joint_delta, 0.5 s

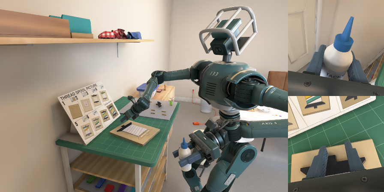R joints 84 15 -106 80 -137 89 113, 598 -131 61, 56 -46 -69, -62 -78 2, 34. L joints 88 111 -111 139 0 -37 -94, 405 427 172, 92 14 -38, 15 -99 0, 38. Torso joints 424. Base. Camera 573 898 550, -10 -95 -31, -99 10 0

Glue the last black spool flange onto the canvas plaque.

R565738483736473459442500 L500500499500499499500490 B500500500
